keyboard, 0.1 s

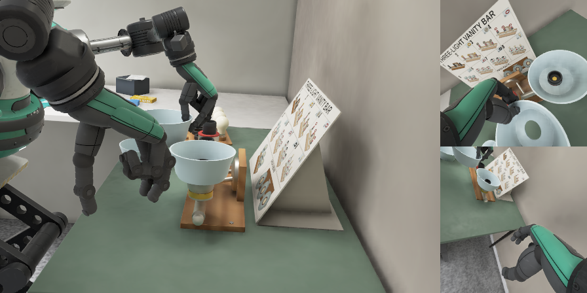R -100 225 506, 1 100 -1, 75 0 66, 62, tips 14 8 124, 23 85 125, 6 85 126, -10 40 66, -22 39 60. L -50 276 1021, -27 96 -4, -95 -27 -15, 0, tips 16 -40 124, 24 -50 125, 7 -50 125, -10 -41 57, -22 -41 51. Base. Camera 457, 2 30 95, 100 -6 0

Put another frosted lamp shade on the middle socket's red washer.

L> d20 r6 w11 j1 ring 0 -1 -1
